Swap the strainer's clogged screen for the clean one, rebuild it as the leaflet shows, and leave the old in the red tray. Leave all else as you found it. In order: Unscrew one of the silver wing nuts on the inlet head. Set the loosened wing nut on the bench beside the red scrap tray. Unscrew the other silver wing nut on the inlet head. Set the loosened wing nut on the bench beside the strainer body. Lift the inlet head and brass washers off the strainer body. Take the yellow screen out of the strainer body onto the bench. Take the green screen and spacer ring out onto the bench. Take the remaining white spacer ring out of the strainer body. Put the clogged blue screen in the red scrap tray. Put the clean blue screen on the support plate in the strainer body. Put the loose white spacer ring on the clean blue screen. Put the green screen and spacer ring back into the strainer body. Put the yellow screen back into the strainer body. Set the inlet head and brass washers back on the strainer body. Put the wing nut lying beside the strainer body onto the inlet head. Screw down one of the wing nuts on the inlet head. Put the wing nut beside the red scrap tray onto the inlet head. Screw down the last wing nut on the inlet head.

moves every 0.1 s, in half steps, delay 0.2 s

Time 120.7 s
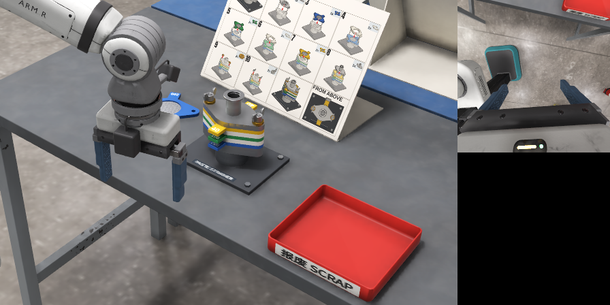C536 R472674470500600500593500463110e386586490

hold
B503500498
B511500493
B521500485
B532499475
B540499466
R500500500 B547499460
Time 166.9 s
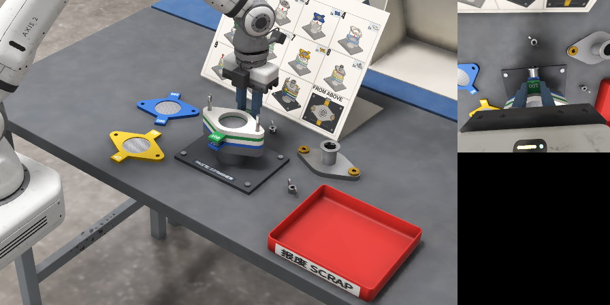C536 R516717586500600500580500440025e446605557

R500464500
R498454500500500500500
R500448500
R498448498
R500456498
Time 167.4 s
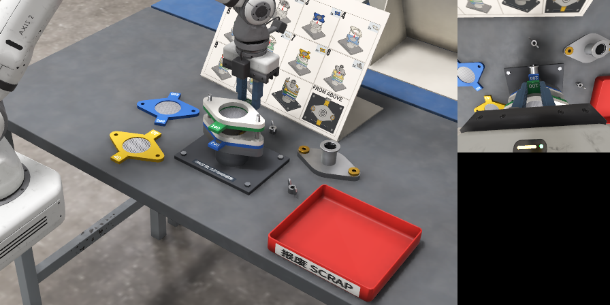C536 R516710586500600500580500440025e443603556

R500464500
R500478500
hold
hold
hold
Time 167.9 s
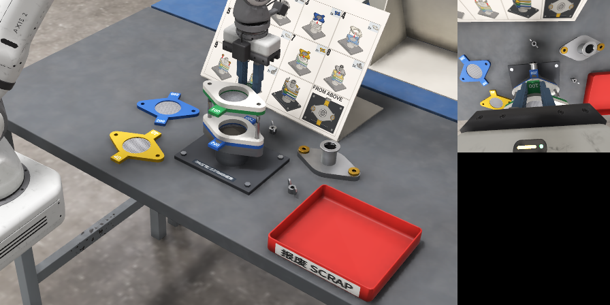C536 R516701586500600500580500440025e440600555

R477490515
R454484530
R430484547
R417492558
R411496564
R409498563
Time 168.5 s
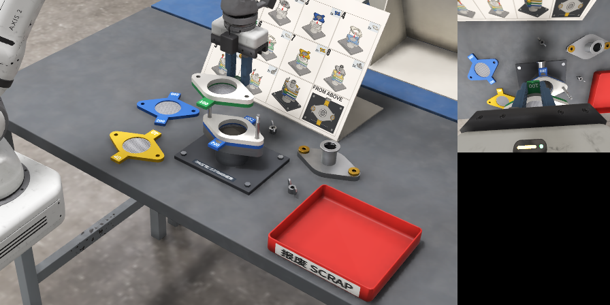C536 R508699591500600500580500440025e434597556

R409506561
R411516562
R415532560
R419546558
R421556554
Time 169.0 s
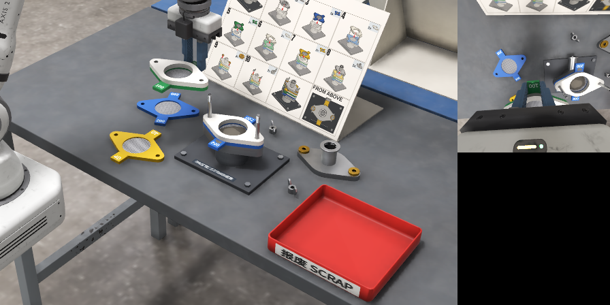C536 R485701607501600500580500440025e422593559

R421558554
R421558554
R423556554
R423558552500502502500
R423558552
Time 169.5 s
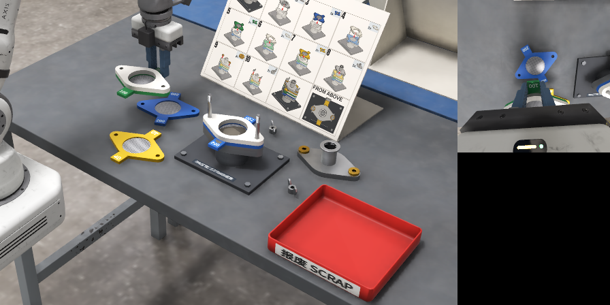C536 R464714621500600500580500440025e418594568

R423560552
R429560551
R450558536
R473554521
R490538507
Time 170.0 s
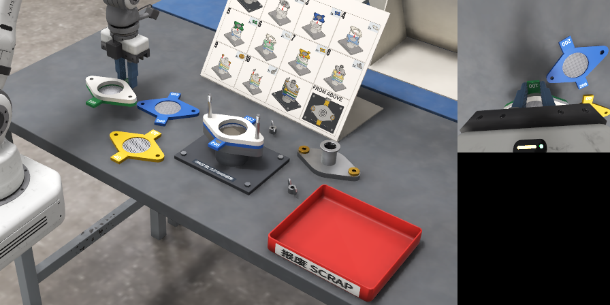C536 R445730635500600500579500439025e416600582

R496522502
R500508500
R500504498500500500514
R500502500500500500513
hold
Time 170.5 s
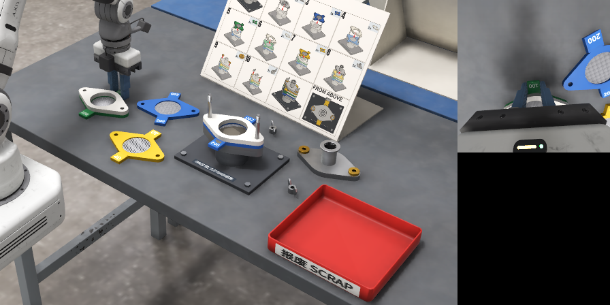C536 R441739637500600500579500439025e417605589

R500500500
hold
hold
R500480500
R504460496500498500540
R517444483500488498540
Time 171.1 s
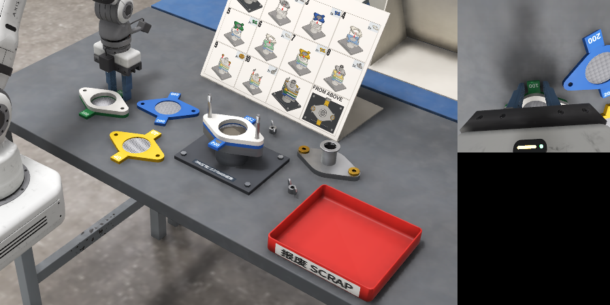C536 R441739637500600500579500439038e417605589

R534442468500474500540
R555444449500462500540
R569450435500456500540
R574454430500452500535
R574454430500452500500
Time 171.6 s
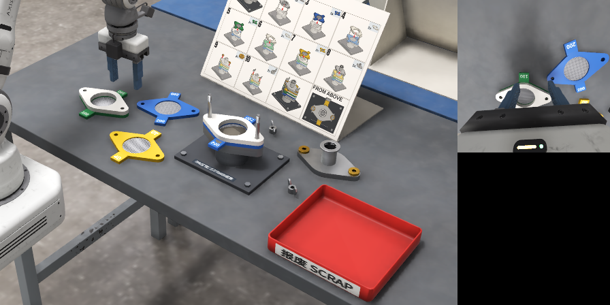C536 R447726631500600500588500453063e416598578

R574454428498452500500
R576452428498452498500
R576454428498452498500
R576454430500452500500
R576454430500452500500
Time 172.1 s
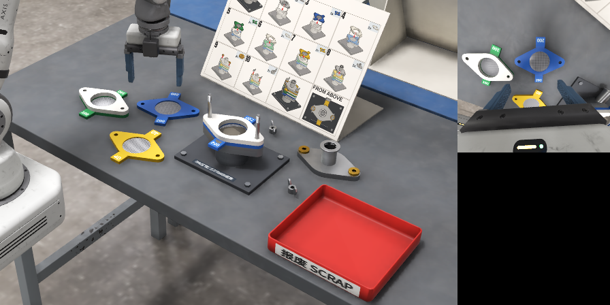C536 R467714613500600500600500493098e418593564

R576454428498452500500
R576458428498450498500
R576464428498450498500
R578478426500452500500
R580498426500452500500
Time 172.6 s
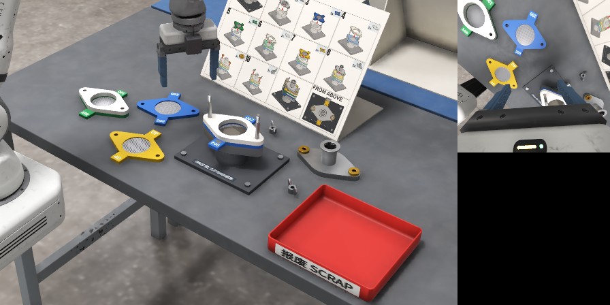C536 R486703595500600500593500536098e421591554

R574532432500452500500
R561558443498454498500
R540566462498462498500
R523558479498474498500
R508536490500486498500
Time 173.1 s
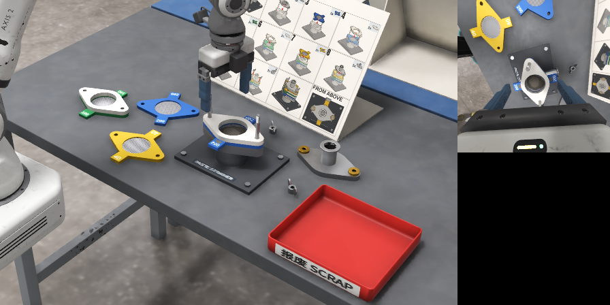C536 R505706578499600500570500572098e433595551

hold
R500500500
hold
hold
hold
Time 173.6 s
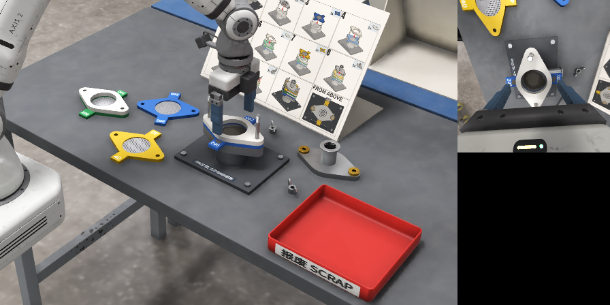C536 R508714575500600500560500580098e438598551

R498518500
R498536500
R500534500
R500518500
R500504500500500500500
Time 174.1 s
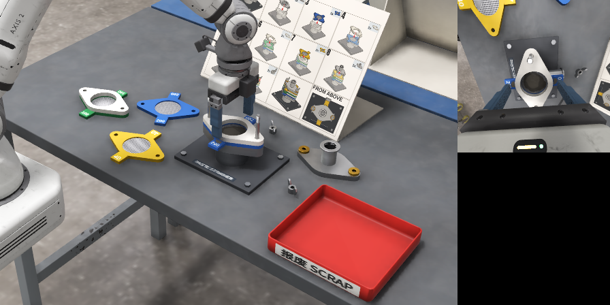C536 R508717575500600500560500580098e440599552

hold
R500500500500500500460
R498500500500500500460
R500500500500500500460
R500500500
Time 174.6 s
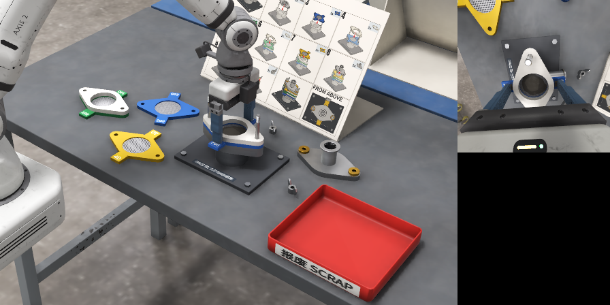C536 R508720575500600500560500580098e441600552

R500500500500500500460
R500500500500500500490
R500500500500500500490
R500500500500500500490
hold
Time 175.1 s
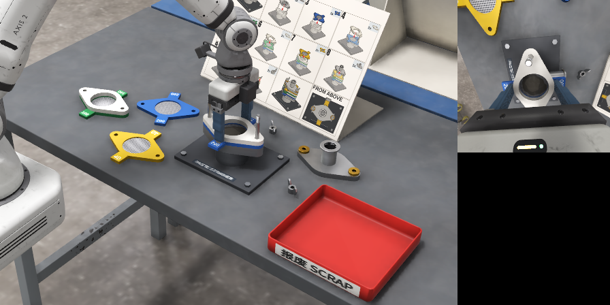C536 R508720575500600500560500580083e441600552

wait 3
R500488500
R500474498
R500458498
R498448500
R500442500
R500442500
R500450500
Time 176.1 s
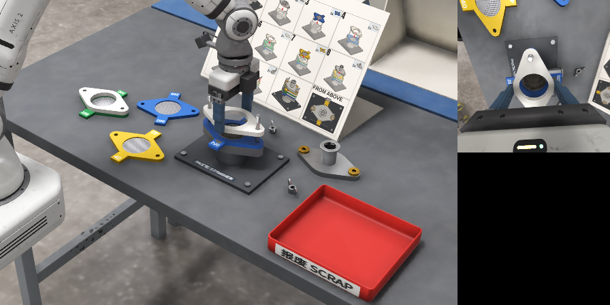C536 R508712575500600500560500580083e437598551

R500458500
R500476500
hold
hold
hold
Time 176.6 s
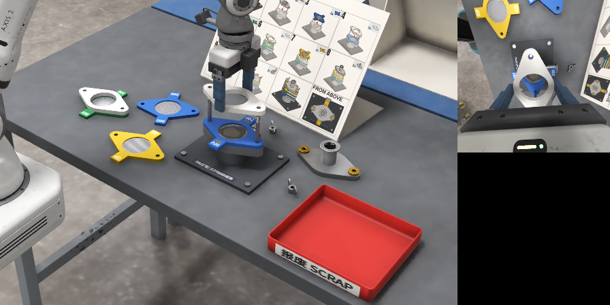C536 R508701575500600500560500580083e432595549

R489490523
R478484549
R466484576
R457494592
R455504600
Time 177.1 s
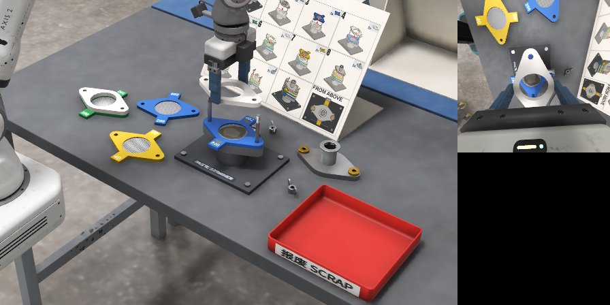C536 R505699581500600500560500580083e430594550

R453514600
R455526596
R457538592
R459546592
R459550590
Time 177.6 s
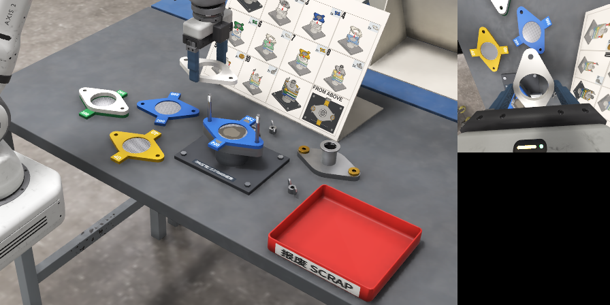C536 R493702606500600500560500580083e428595560

R459550590
R457548590
R457548590
R459550590
R460550588
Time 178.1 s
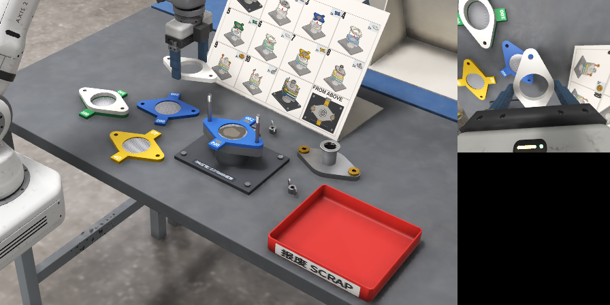C536 R481717632500600500560500580083e430603577

R460550588
R460550588
R462552584
R471554561
R484550531
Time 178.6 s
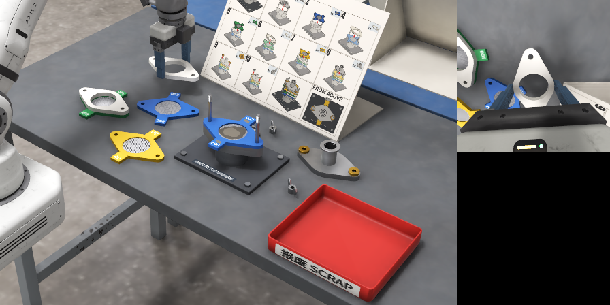C536 R472729652500600500560500580083e430612590

R496536510
R500522502
hold
R500502500500500500514
hold
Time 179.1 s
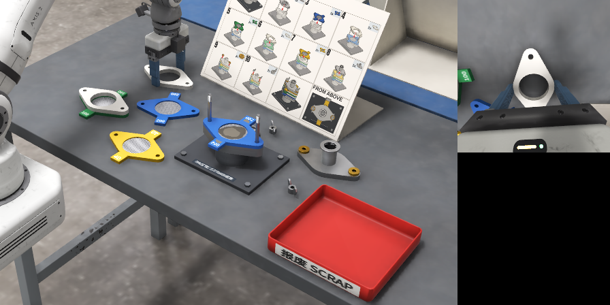C536 R469739659500600500560500580083e431619599

hold
hold
hold
hold
R500488498
R500476496500504500460
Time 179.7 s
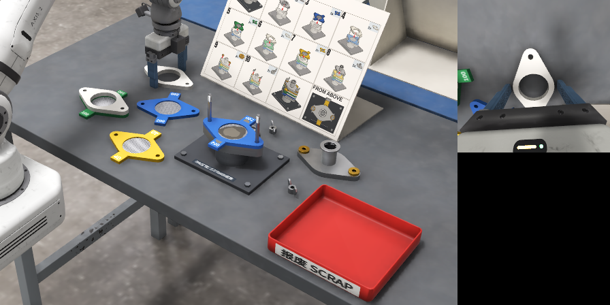C536 R469739659500600500560500580097e431620599

R511460479500514500460
R526454457500528500460
R543458434500542500460
R552468421500550500460
R556474413500552500466
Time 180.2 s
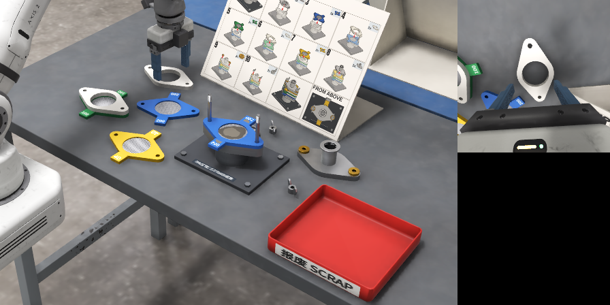C536 R472731653500600500571500571079e430615594

R557474411500554500500
R557472411498554500500
R557474411498554500500
R557474411498554500500
R557474411500554500500
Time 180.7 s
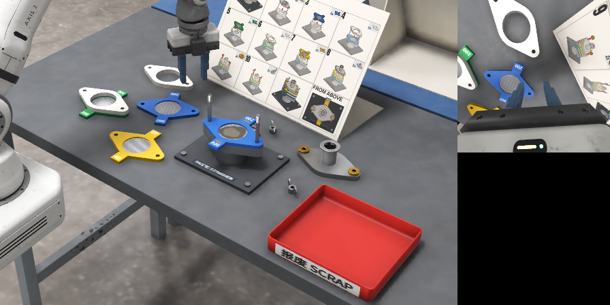C536 R487724631500600500595500530040e435608581

R557474411500554500500
R557476411500554500500
R557478411498554500500
R559480411498554500500
R559484411498554500500
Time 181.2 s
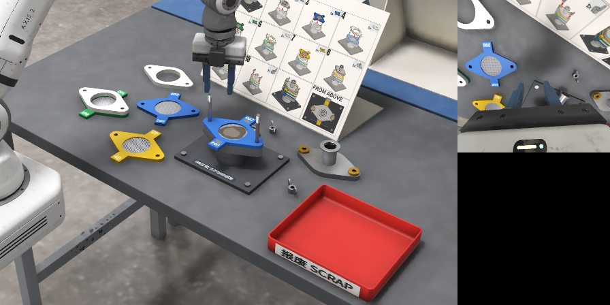C536 R503717606500600500597500477040e440603566

R556490413500552500500
R544502430500540500500
R528512453498528500500
R513512479498514498500
hold
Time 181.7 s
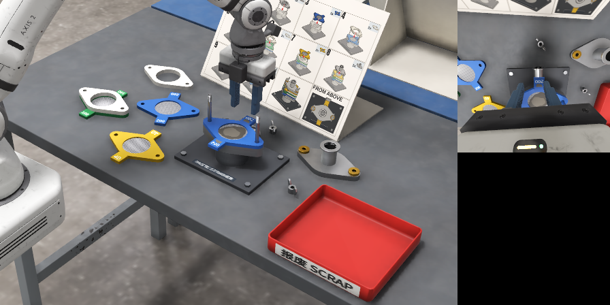C536 R515715587499600501582501443040e444604558

R500500498500500500500
hold
hold
R500516502
R500530502
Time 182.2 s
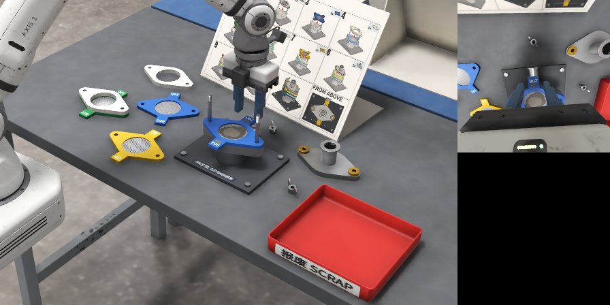C536 R516716586500600500580500439040e446605557

R500530500
R500518500
hold
hold
hold
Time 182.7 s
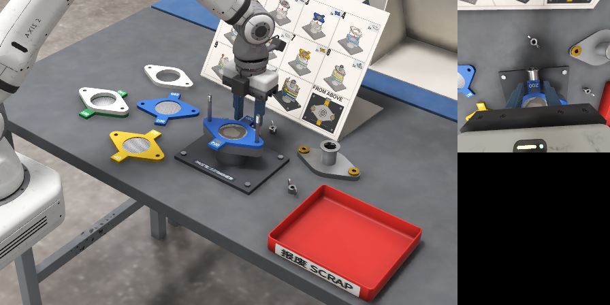C536 R516722586500600500580500439040e448607558

R500498498500500500460
hold
R500500500
hold
hold
hold
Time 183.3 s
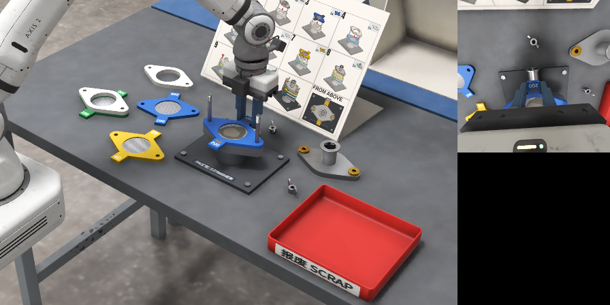C536 R516722586500600500580500439026e448607558

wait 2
R500486500
R500472500
R500454500
R498444500
R500436500
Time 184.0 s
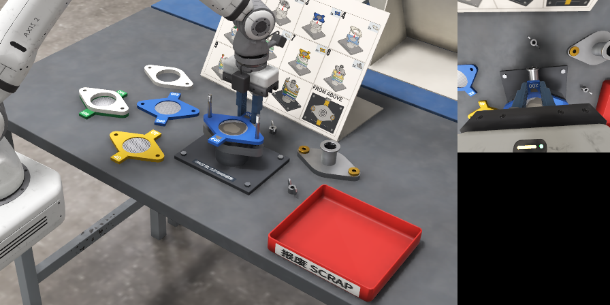C536 R516718586500600500580500439025e447606558

R500436500
R500444498
R500456498
R500474500
hold
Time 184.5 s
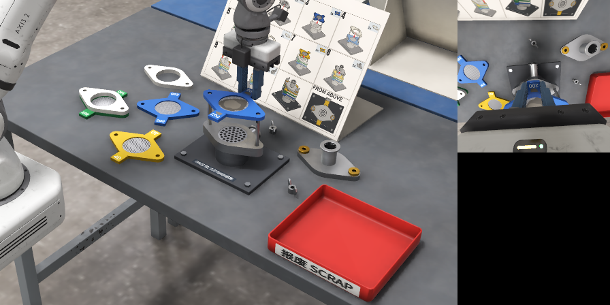C536 R516703586500600500580500440025e441601555

hold
hold
R515490477
R534482452
R556484427
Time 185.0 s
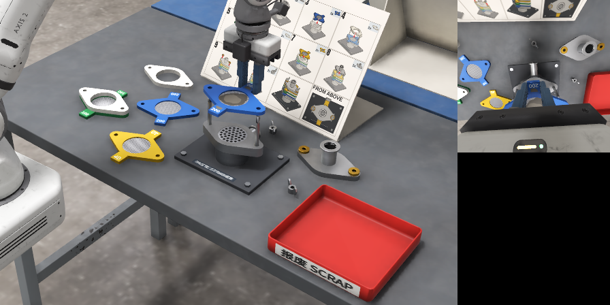C536 R517701586500600500580500440025e440600555

R566494413
R571502407
R571510407
R569524409
R567538411
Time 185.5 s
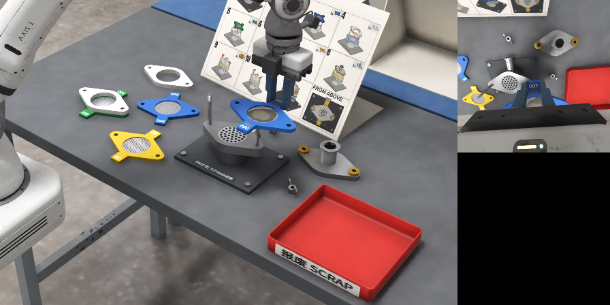C536 R532699566499600500580501440025e447604548

R564548413
R562552417
R562554417
R564556417
R564556417
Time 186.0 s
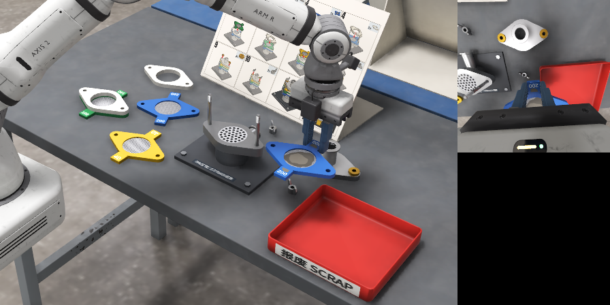C536 R549710544499600500580501440025e462616539

R562558419
R558562425
R551568433
R532570458
R513564485
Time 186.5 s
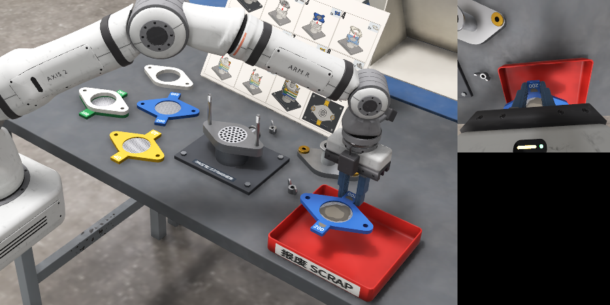C536 R565725523499600500580501440025e476635529

R502542500
R500522502
hold
R500502500500500500515
R500500500500500500513
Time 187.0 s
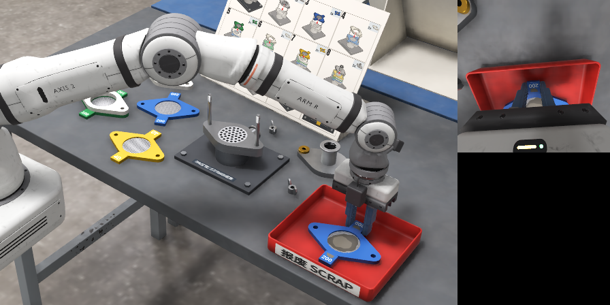C536 R568737519500600500580500439025e481646526

hold
hold
hold
hold
hold
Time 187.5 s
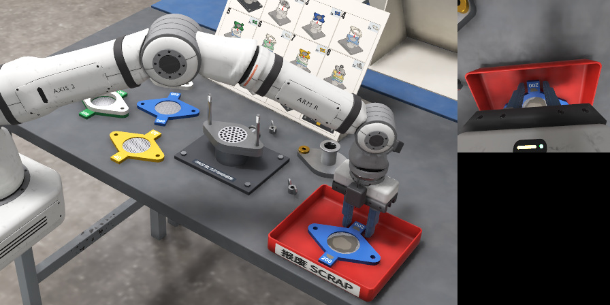C536 R568738519500600500580500439038e482646526

hold
R500490500
R498476502500500500503
R494448510
R483430521500496500500
R466426544500494500500
R447438565500492500500
R438446579500492500500
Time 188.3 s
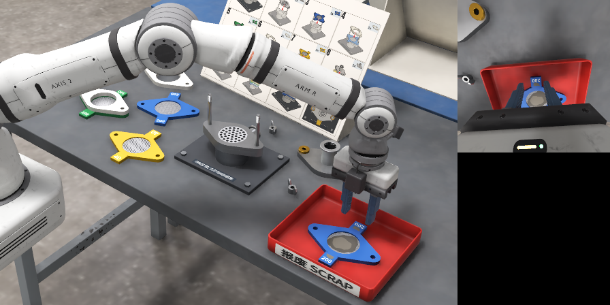C536 R567729521500600500580500440041e479640528

R436448581500492500500
R436448581500492500500
R436448581500490502500
R436448581500490502500
R436448579502492502500
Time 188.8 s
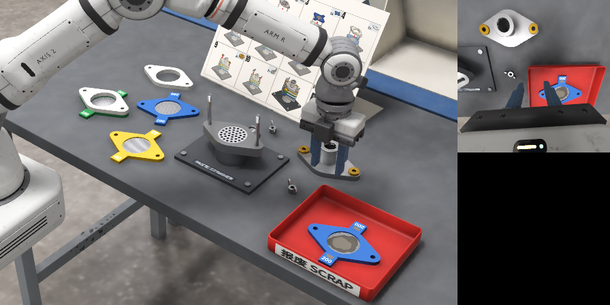C536 R552714540501600500584499446041e465619537

R436448579502492500500
R436452581500492500500
R434474585500492502500
R432498587500490502500
R432520587500490502500
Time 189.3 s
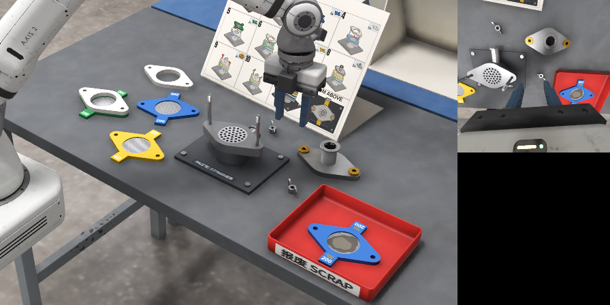C536 R535701561501600500588499453041e450606545

R434530585500492500500
R434536585502492500500
R434534585502492500500
R432534585502492500500
R432536585500490502500
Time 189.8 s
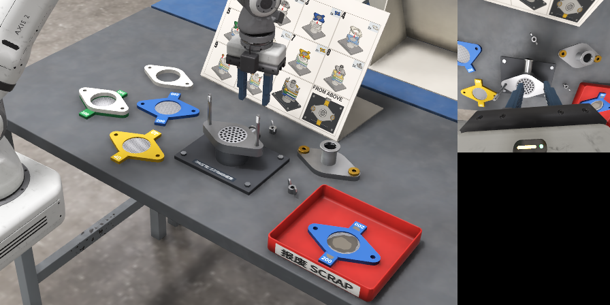C536 R517705583500600500592499460041e441601554

R432536585500490502500
R434536587500492500500
R432536587502492500500
R432536585502492500500
R434534585502492500500
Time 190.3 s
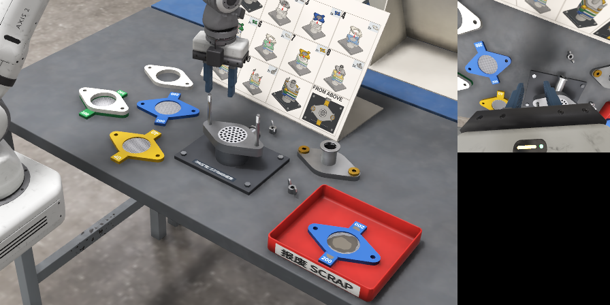C536 R499715605500600499594499467041e436601564

R434534585500492500500
R432536585500490502500
R436536581502490502500
R449536564502494500500
R464534542500496500500
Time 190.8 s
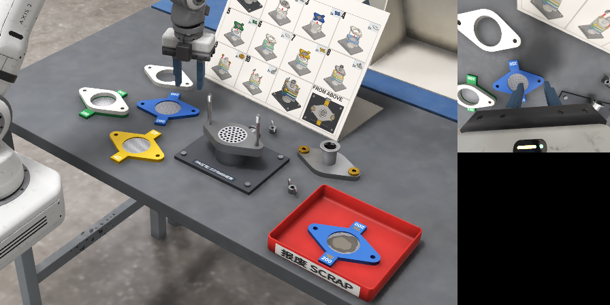C536 R482724626500600499597500475041e432604577

R483522521
R496508508
R500500500502500500500
hold
hold
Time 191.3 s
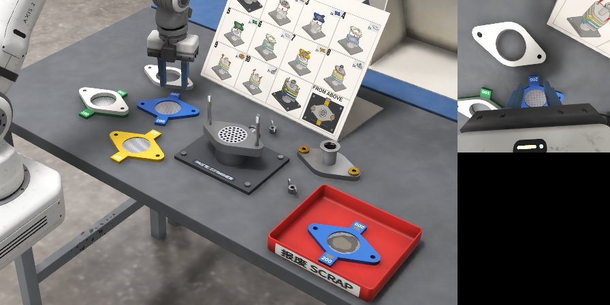C536 R474731636500600499598500478041e431608585

R500512498
R500526498
R500536500
R500534500
R500524500
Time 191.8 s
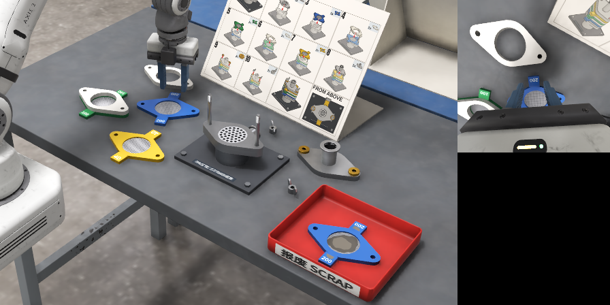C536 R474733636500600500598500478041e432609585

R500514498
R500506500
hold
hold
R500500500500498500460
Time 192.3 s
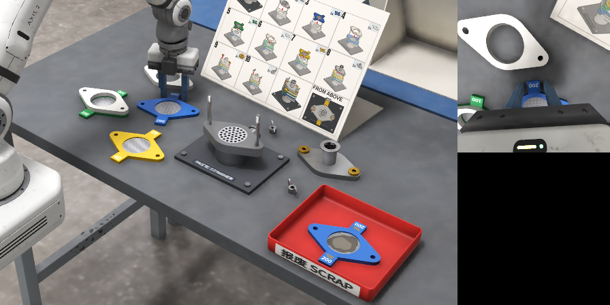C536 R474739636500600500598500478041e434612588

hold
R500500500500500500500
hold
hold
hold
